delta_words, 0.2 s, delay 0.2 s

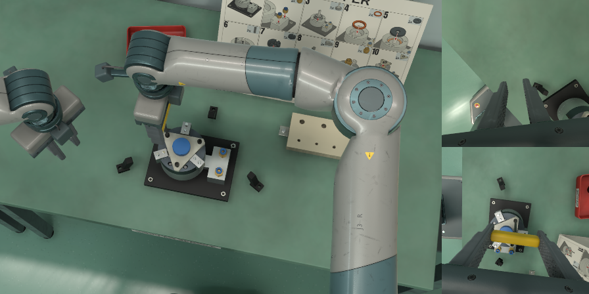R -101 1120 437, 0 100 0, 22 0 98, 79. L -299 1169 395, 0 100 0, 66 0 75, 29. Base. Camera 1328, 1 95 32, 100 -1 0

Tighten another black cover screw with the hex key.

R down 2 away 1 cw 62 close 10 L right 0 B500500500
